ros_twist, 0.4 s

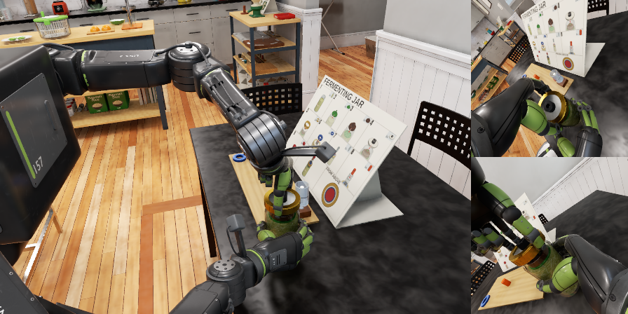R 520 19 90, 17 95 -27, 99 -17 0, 69, tips 15 6 124, 21 89 126, 4 90 126, -13 91 122, -28 87 109. L 519 20 163, 0 0 -100, -37 -93 0, 69, tips 15 -5 125, 24 -90 126, 6 -90 125, -10 -40 63, -21 -39 57. Base. Camera 390 -559 610, 6 87 -50, 99 -10 -7

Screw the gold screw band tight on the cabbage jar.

right_twist: {linear: {x: 0.000, y: 0.000, z: 0.000}, angular: {x: 0.00, y: 0.00, z: 0.00}}
right_gripper: {position: 0.055}
right_thumb: {thumb_x: 0.000, thumb_y: 0.000, thumb_z: 0.000}
right_index: {index_x: 0.000, index_y: 0.000, index_z: 0.000}
right_middle: {middle_x: 0.000, middle_y: 0.000, middle_z: 0.000}
right_ring: {ring_x: 0.000, ring_y: 0.000, ring_z: 0.000}
right_little: {little_x: 0.000, little_y: 0.000, little_z: 0.000}
left_twist: {linear: {x: 0.003, y: 0.001, z: 0.000}, angular: {x: 0.01, y: -0.01, z: -1.48}}
left_gripper: {position: 0.054}
left_thumb: {thumb_x: -0.001, thumb_y: -0.005, thumb_z: -0.002}
left_index: {index_x: 0.000, index_y: 0.005, index_z: 0.000}
left_middle: {middle_x: 0.001, middle_y: 0.006, middle_z: 0.000}
left_ring: {ring_x: 0.000, ring_y: 0.000, ring_z: -0.011}
left_little: {little_x: -0.001, little_y: 0.000, little_z: -0.004}
cmd_vel: {linear: {x: 0.000, y: 0.000}, angular: {z: 0.000}}
